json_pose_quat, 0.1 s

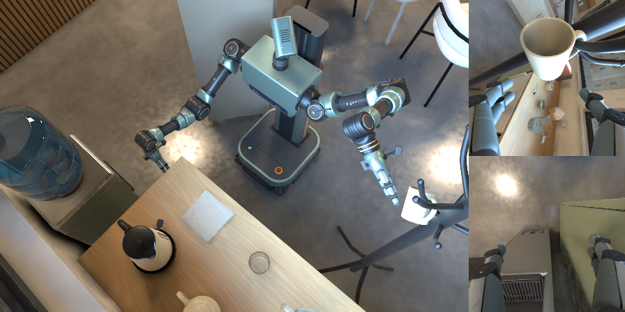R 664 -250 761, 3 -1 -100, 2 100 -1, 126, tips 0 -75 146, 12 74 147, -12 74 147. L 334 653 1313, 32 86 -40, 53 19 82, 104, tips 0 61 145, 12 -61 146, -12 -60 146. Camera 861 577 2425, -26 -31 -92, -67 74 -6
{"right": {"position": [0.664, -0.250, 0.761], "rotation": [0.017, 0.009, 1.000, -0.005], "gripper": 0.126, "thumb": [0.000, -0.075, 0.146], "index": [0.012, 0.074, 0.147], "middle": [-0.012, 0.074, 0.147]}, "left": {"position": [0.334, 0.653, 1.313], "rotation": [0.026, -0.328, -0.770, -0.547], "gripper": 0.104, "thumb": [0.000, 0.061, 0.145], "index": [0.012, -0.061, 0.146], "middle": [-0.012, -0.060, 0.146]}}

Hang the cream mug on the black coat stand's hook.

{"left": {"position": [0.362, 0.626, 1.297], "rotation": [0.025, -0.329, -0.770, -0.546], "gripper": 0.105, "thumb": [0.000, 0.062, 0.145], "middle": [-0.012, -0.061, 0.147]}}
